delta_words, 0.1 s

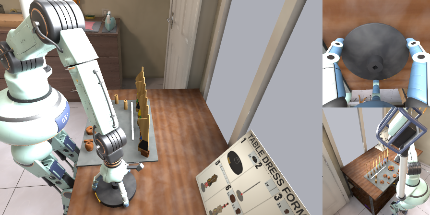R -124 702 413, 0 100 -1, -43 -1 -90, 142, tips 0 -82 146, 68 37 147, -67 38 147. Base. Camera 717, 4 61 79, 100 -7 0

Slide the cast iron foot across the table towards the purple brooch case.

R down 1 near 1 cw 1 open 1t500498499i502501500m498502500 B500500500
